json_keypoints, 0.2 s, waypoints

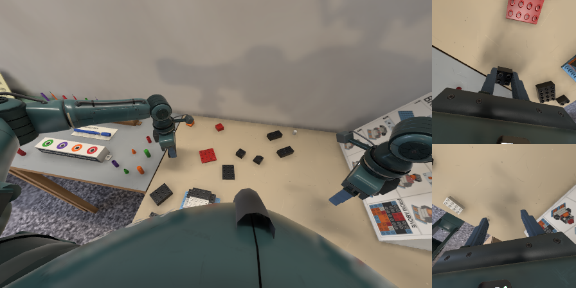R 342 -290 151, 1 0 -100, 76 -65 1, 70. L 457 246 59, 0 0 -100, -93 -37 0, 31. Base. Head 10 50. Camera 106 13 561, 63 11 -77, 17 -99 0
{"right": {"points": [341.5, -289.5, 270.5, 308.1, -260.4, 150.2, 376.3, -319.0, 150.8]}, "left": {"points": [457.3, 245.6, 179.1, 433.7, 236.7, 59.1, 480.7, 255.4, 59.1]}, "base": [0.0, 0.0, 0.000], "head": [0.172, 0.871]}

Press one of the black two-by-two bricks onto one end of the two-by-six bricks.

{"right": {"points": [341.1, -289.5, 270.9, 307.6, -260.9, 150.6, 376.4, -318.8, 151.2]}, "left": {"points": [330.6, 167.1, 213.8, 320.0, 166.9, 93.8, 340.3, 168.3, 93.8]}, "base": [-0.5, 0.0, 0.000]}
